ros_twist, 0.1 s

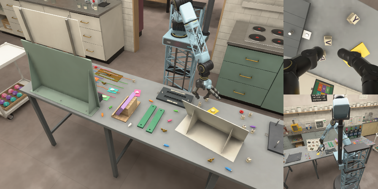R 555 391 94, -3 8 -100, -35 93 8, 26, tips 0 -26 176, 30 125 157, 0 24 178, -30 125 157. Base. Camera 1829 562 1192, -66 -36 -66, -47 88 -1

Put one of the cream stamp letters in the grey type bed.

twist: {linear: {x: 0.000, y: 0.001, z: -0.059}, angular: {x: 0.00, y: 0.00, z: 0.00}}
gripper: {position: 0.026}
thumb: {thumb_x: 0.000, thumb_y: 0.000, thumb_z: 0.000}
index: {index_x: 0.000, index_y: 0.000, index_z: 0.000}
middle: {middle_x: 0.000, middle_y: 0.000, middle_z: 0.000}
ring: {ring_x: 0.000, ring_y: 0.000, ring_z: 0.000}
cmd_vel: {linear: {x: 0.000, y: 0.000}, angular: {z: 0.00}}
